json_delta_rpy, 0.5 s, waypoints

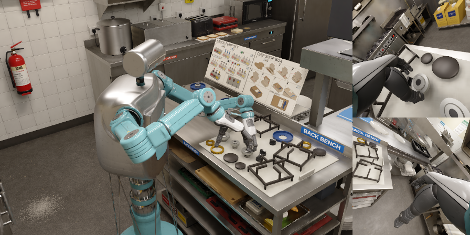R 492 -283 319, 0 0 -100, 100 0 0, 96, tips 15 -12 123, 21 106 124, 4 106 125. L 549 107 73, 0 0 -100, -41 91 0, 69, tips 15 -5 124, 21 -89 125, 4 -89 125. Base. Camera 546 -1344 1006, -21 86 -47, 98 21 -5

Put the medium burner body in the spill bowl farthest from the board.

{"left": {"position": {"x": -2.9, "y": -0.5, "z": -26.2}, "rotation": {"roll": 0.2, "pitch": -0.5, "yaw": 0.1}, "grip": 0.52, "thumb": {"thumb_x": 0.0, "thumb_y": -11.4, "thumb_z": 0.0}, "index": {"index_x": 0.0, "index_y": 11.3, "index_z": 0.0}, "middle": {"middle_x": 0.0, "middle_y": 10.3, "middle_z": 0.0}}, "base": {"forward": -0.2, "left": 0.0, "turn_left": 0.0}}
